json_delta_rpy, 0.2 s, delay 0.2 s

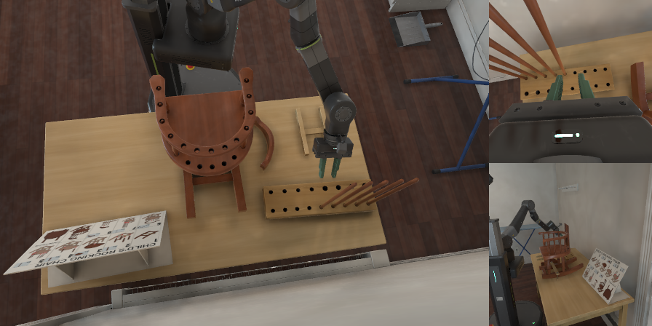R 533 -537 249, 10 -62 -77, -99 -17 0, 30. Base. Camera 231 -891 1303, 3 32 -95, 99 12 7

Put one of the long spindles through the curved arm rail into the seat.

{"arm": {"position": {"x": 8.1, "y": -12.0, "z": -7.5}, "rotation": {"roll": -0.6, "pitch": -0.1, "yaw": -0.1}}}
